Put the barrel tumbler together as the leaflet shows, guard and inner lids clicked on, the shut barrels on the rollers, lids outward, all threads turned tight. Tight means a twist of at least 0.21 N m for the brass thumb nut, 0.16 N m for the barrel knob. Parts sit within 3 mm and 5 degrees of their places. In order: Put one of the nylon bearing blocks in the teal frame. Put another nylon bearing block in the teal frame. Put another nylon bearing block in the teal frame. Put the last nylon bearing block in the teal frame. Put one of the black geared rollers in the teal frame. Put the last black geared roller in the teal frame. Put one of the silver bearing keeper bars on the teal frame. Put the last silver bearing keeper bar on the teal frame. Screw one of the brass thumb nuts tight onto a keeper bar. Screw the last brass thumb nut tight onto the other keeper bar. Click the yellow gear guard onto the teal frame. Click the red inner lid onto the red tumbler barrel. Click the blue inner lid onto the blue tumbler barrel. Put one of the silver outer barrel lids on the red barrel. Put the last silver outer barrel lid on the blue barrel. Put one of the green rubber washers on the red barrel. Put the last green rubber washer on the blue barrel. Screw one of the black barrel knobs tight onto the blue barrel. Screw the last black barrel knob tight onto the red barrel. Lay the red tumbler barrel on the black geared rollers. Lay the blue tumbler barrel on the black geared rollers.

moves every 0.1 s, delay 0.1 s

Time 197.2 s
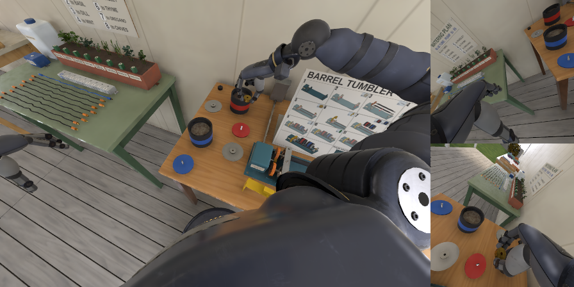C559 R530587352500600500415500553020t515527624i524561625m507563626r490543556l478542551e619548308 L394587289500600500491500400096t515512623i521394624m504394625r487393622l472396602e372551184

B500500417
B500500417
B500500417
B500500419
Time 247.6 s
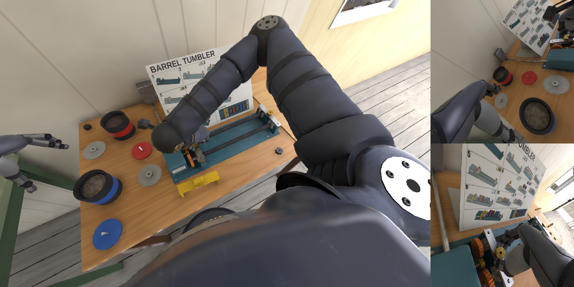C559 R483617323500600501546499589019t514528624i524562625m506562625r490542556l478542551e532540343 L394587289500600500491500400096t515512623i521394624m504394625r487393622l472396602e371551188

hold
R500499500500500500500i499492498m500492497r500501499
Rt500509498i499496499m500496499
Rt499500500i499500500m500500499r500499500
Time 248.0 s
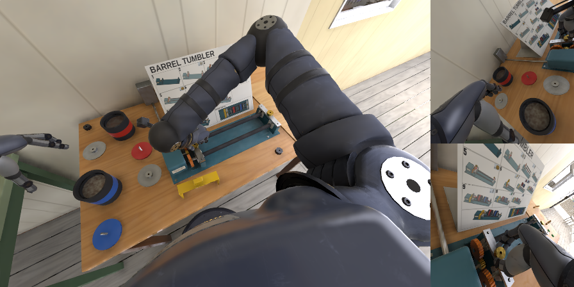C559 R483617323500600500547500588020t514528624i524562625m506563625r490543556l478542551e531540343 L394587289500600500491500400096t515512623i521394624m504394625r487393622l472396602e371551188

Rt500498500i500501500m500501500r500499501
R501500500500499500500t500497500i500503500m500503500
R500500500500484500500t500497500i500504500m500504500
R500500500500462500500t500495500i500506500m500507500r500500502l500499502e519484502
R501500500500448500500t501498500i500505500l500499503
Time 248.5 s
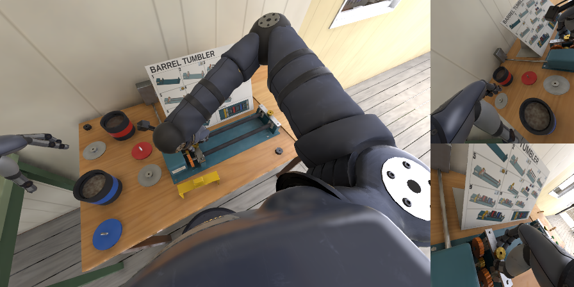C559 R483617323500600500530500595028t514524624i524566625m506567625r490542557l478542551e532539343 L394587289500600500491500400096t515512623i521394624m504394625r487393622l472396602e371551188

R501500500500443500500i500504500r500499506l501498506e546481503
R500500500500443500500r500499504l500500504e552482500
R500499499500443500500l500500502
R500500499500443500500r500500502l500500502e558485493
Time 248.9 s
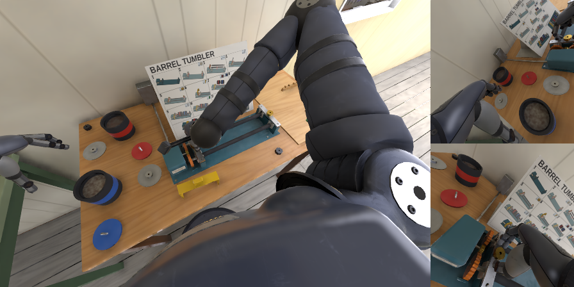C559 R482617323501600500449500586034t515522624i524571625m506571625r490541562l478540556e549531344 L393587289500600500491500400096t515512623i521394624m504394625r487393622l472396602e371551188

R500500499499444501500e544480488
R500499500499454501500r500500502
R500499500500471501500r500500502l501500501
R499499500500483501500
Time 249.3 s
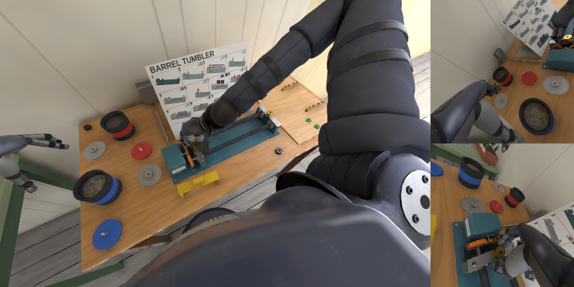C559 R482617323500600501404500529034t515522624i524571625m506571625r490541564l478540558e567523340 L393587289500600500491500400096t515512623i521394624m504394625r487393622l472396602e371551188

R500500500499486500500r500500502l500500501
R500500500499487500500
R500500500500487500500l500499501e494488497
R501500500500487500500e493490497
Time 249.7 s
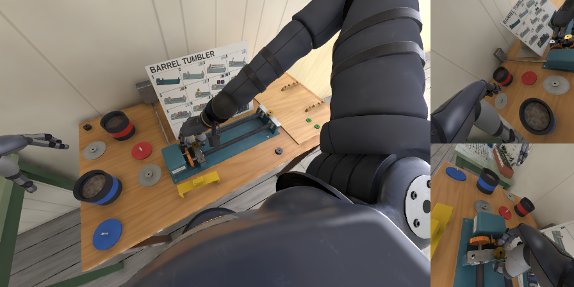C559 R482617322500600500400500508034t515522624i524571625m506571625r490541566l478540559e565517338 L393587289500600500491500400096t515512623i521394624m504394625r487393622l472396602e371551188

R501500500500487500500e494492497
R500500500500487500500e497497499
R500500500500488500500e499500500
R499500501500489500500
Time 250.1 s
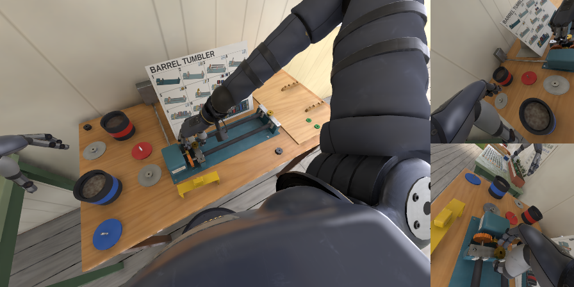C559 R483617322500600500401500488034t515522624i524571625m506571625r490541566l478539560e563514337 L394587289500600500491500400096t515512623i521394624m504394625r487393622l472396602e371551188

R499500500500490500500e505509503
R499500499500490500500e515522507
R500500499500489500500
R502500500500489500500
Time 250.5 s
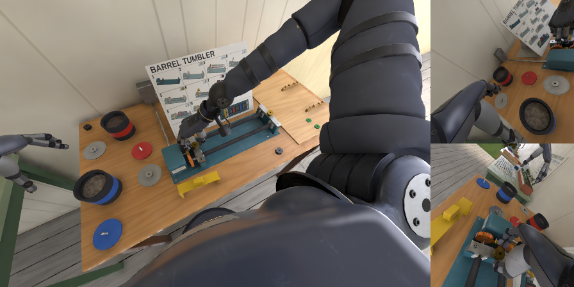C559 R482617322500600500404500473034t515522624i524571625m506571625r490541566l478539560e566519338 L394587289500600500491500400096t515512623i521394624m504394625r487393622l472396602e371551188

R502500500500490500500
R500500500500490500500e512525504
R499500500500490500500
R500500500500490500500e506521503
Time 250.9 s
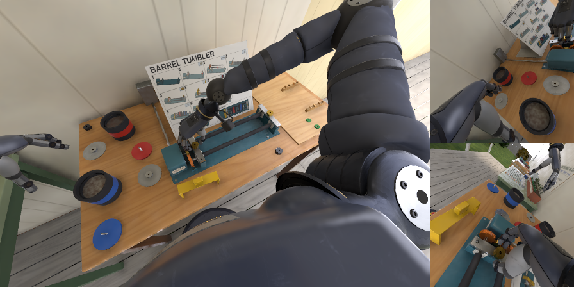C559 R482617322500600500409500458034t515522624i524571625m506571625r490541566l478539560e573530341 L394587289500600500491500400096t515512623i521394624m504394625r487393622l472396602e371551188

R501500500500487500500
R501500500500474500500
R500500500500460500500
R500500499500451500500
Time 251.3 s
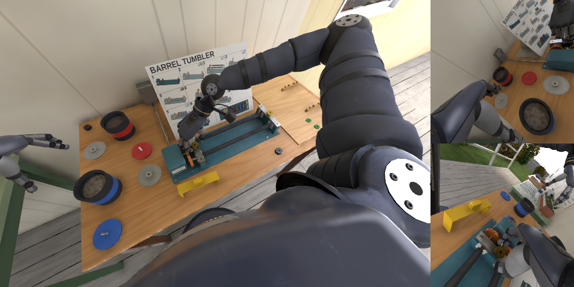C559 R483617323500600501427501432034t515522624i524571625m506571625r490541566l478539560e573540342 L393587289500600500491500400096t515512623i521394624m504394625r487393622l472396602e371551188

R500500499500446500500e460516508
R500500500500444499500e451507506
R500500500500443499500 Le500499500
R500500500500443499500
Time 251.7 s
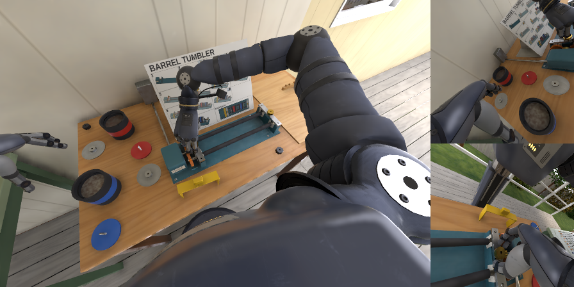C559 R483616322499600500500500400034t515522624i524571625m506571625r490541566l478539560e557546345 L393586289500600500491500400096t515512623i521394624m504394625r487393622l472396602e371551188

R500500500501443500500e452496497
R500501500501442500500e455491494
R500500501502443499500e460487492
R501500501502458499500
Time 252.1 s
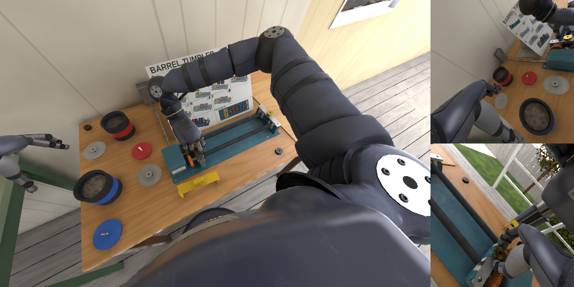C559 R483617322499600499576500435034t515522624i524571625m506571625r490541566l478539560e537545344 L394588289500600500491500400096t515512623i521394624m504394625r487393622l472396602e371551188

R500499501501481499500
hold
R501501501501499500500
hold
